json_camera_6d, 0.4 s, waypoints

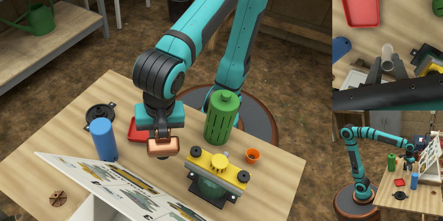R -16 75 698, -1 65 76, 100 -7 7, 24. Camera 695, 1 -65 -76
{"arm": {"position": [-0.016, 0.075, 0.698], "rotation": [-0.096, -0.754, 0.650, 0.995, -0.066, 0.071], "gripper": 0.024}}

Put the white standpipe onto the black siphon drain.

{"arm": {"position": [-0.098, -0.013, 0.704], "rotation": [-0.609, -0.606, 0.511, 0.793, -0.459, 0.401], "gripper": 0.016}}
